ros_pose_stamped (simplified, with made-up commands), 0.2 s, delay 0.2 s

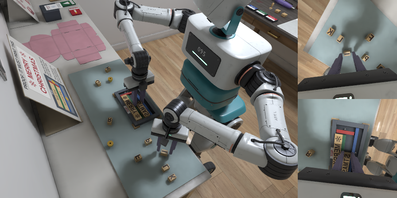R 386 -78 845, 0 0 -100, -100 -6 0, 27. L 397 197 844, 0 0 -100, 75 -66 0, 40. Base. Camera 692 503 1626, -35 -56 -75, -88 47 7
right_pose: {position: {x: 0.3857, y: -0.0777, z: 0.8450}, orientation: {x: -0.727, y: 0.687, z: -0.001, w: 0.001}}
right_gripper: {position: 0.0272}
left_pose: {position: {x: 0.3968, y: 0.1974, z: 0.8443}, orientation: {x: -0.912, y: -0.411, z: -0.001, w: 0.000}}
left_gripper: {position: 0.0401}
base: {forward: 0.0000, left: 0.0000, turn_left: 0.000}

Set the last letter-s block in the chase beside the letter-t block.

right_pose: {position: {x: 0.3855, y: -0.0748, z: 0.8431}, orientation: {x: -0.726, y: 0.687, z: -0.001, w: 0.001}}
right_gripper: {position: 0.0232}
left_pose: {position: {x: 0.3965, y: 0.1976, z: 0.8362}, orientation: {x: -0.912, y: -0.411, z: -0.002, w: 0.000}}
left_gripper: {position: 0.0407}
